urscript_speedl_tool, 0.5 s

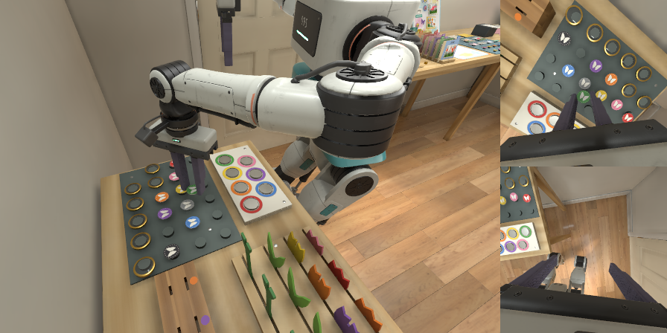R -70 255 836, 0 100 0, -14 0 99, 128. L -129 430 407, 0 100 -1, -94 0 34, 32. Base. Camera 1285, 1 67 75, 100 -2 0

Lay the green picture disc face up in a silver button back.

speedl(in_tool([0.000, 0.000, 0.000, 0.00, 0.00, 0.00]), a=5) # right
rq_move(0) # right
speedl(in_tool([-0.207, -0.011, -0.001, 0.00, 0.00, 0.00]), a=5) # left
rq_move(199) # left
set_base([0.000, 0.000, 0.000])
